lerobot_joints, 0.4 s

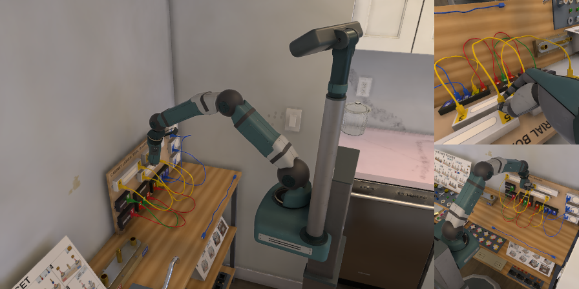R joints 4 43 77 43 -127, 717 -78 1092, 55 -52 -66, -24 66 -72, 2, tips 15 34 124, 16 58 125, 7 45 63. Torso joints 752. Camera -151 1131 1940, 36 -81 -47, -91 -41 0
{"j1.pos": 3.7, "j2.pos": 42.9, "j3.pos": 77.1, "j4.pos": 42.9, "j5.pos": -126.6, "grip.pos": 3, "thumb_x.pos": 15.2, "thumb_y.pos": 34.3, "thumb_z.pos": 124.1, "index_x.pos": 15.9, "index_y.pos": 58.1, "index_z.pos": 125.4, "middle_x.pos": 6.8, "middle_y.pos": 45.4, "middle_z.pos": 62.6, "t1.pos": 752.0}

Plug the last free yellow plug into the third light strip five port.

{"j1.pos": 3.8, "j2.pos": 43.1, "j3.pos": 76.6, "j4.pos": 43.1, "j5.pos": -126.6, "grip.pos": 0, "thumb_x.pos": 15.8, "thumb_y.pos": 41.4, "thumb_z.pos": 122.1, "index_x.pos": 16.8, "index_y.pos": 51.2, "index_z.pos": 123.1, "middle_x.pos": 6.8, "middle_y.pos": 45.4, "middle_z.pos": 62.5, "t1.pos": 752.0}
